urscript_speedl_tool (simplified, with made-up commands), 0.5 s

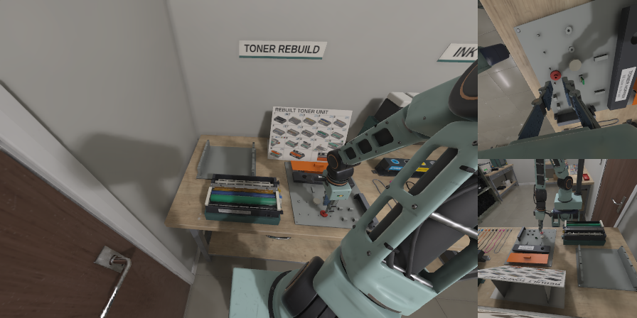R 371 605 333, 22 98 -2, 8 0 100, 26. Base. Camera 1559, 0 70 71, 100 0 0

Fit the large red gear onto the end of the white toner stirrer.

speedl(in_tool([-0.004, -0.002, 0.009, 0.00, -0.08, 0.00]), a=5)
rq_move(207)
set_base([0.000, 0.000, 0.000])
